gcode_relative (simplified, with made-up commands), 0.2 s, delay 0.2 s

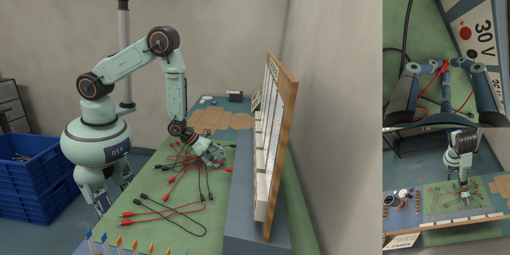R 489 219 19, 68 33 -65, 67 -64 38, 20, tips 0 -17 146, 16 9 146, -16 10 146. Base. Camera 860 -543 556, -52 75 -40, 82 57 -1

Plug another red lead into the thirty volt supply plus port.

G91 G1 X-0.5 Y0.1 Z-2.5 A0.0 B0.0 C0.0 S12.5
M100 (thumb) 0.0 -1.8 -0.4
M100 (index) -3.2 -1.7 0.1
M100 (middle) -2.7 1.2 0.2
